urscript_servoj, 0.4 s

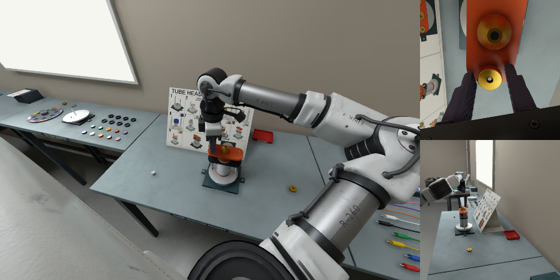R joints 33 112 -73 119 -63 93 148, 567 205 182, 0 0 -100, -85 -53 0, 36. Torso joints 596. Base. Camera 243 40 543, 65 35 -68, 47 -88 0
servoj([0.5807, 1.9520, -1.2763, 2.0782, -1.0980, 1.6296, 2.5835])
rq_move(172)
set_torso([0.596])
set_base([0.000, 0.000, 0.0000])

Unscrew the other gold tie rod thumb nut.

servoj([0.5818, 1.9503, -1.2731, 2.0816, -1.0980, 1.6313, 2.5708])
rq_move(255)
